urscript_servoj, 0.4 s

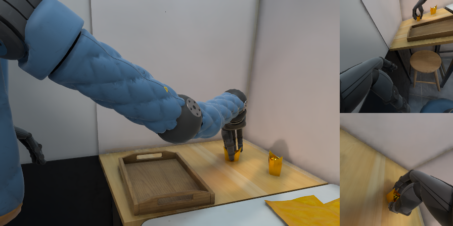R joints 52 30 -23 51 47 -50 -27, 701 -409 777, 11 -11 -99, 95 31 7, 32, tips 17 22 123, 26 70 125, 6 71 125, -15 69 121. L joints -4 17 -35 141 2 -88 34, 313 74 793, -11 -21 -97, -98 19 7, 96, tips 17 13 122, 29 -106 123, 6 -107 125, -18 -107 121. Torso joints 320. Camera -230 -631 1123, 88 41 -23, 43 -90 0
servoj([0.9082, 0.5219, -0.3929, 0.8914, 0.8146, -0.8811, -0.4767]) # right
rq_move(170) # right
set_thumb([0.017, 0.022, 0.123]) # right
set_index([0.026, 0.070, 0.125]) # right
set_middle([0.006, 0.071, 0.125]) # right
set_ring([-0.015, 0.069, 0.121]) # right
servoj([-0.0626, 0.2943, -0.6068, 2.4611, 0.0270, -1.5307, 0.5939]) # left
rq_move(0) # left
set_thumb([0.017, 0.013, 0.122]) # left
set_index([0.029, -0.106, 0.123]) # left
set_middle([0.006, -0.107, 0.125]) # left
set_ring([-0.018, -0.107, 0.121]) # left
set_torso([0.320])

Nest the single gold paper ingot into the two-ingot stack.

rq_move(199) # right
set_thumb([0.016, 0.025, 0.124]) # right
set_index([0.025, 0.064, 0.125]) # right
set_middle([0.006, 0.065, 0.124]) # right
set_ring([-0.014, 0.061, 0.121]) # right
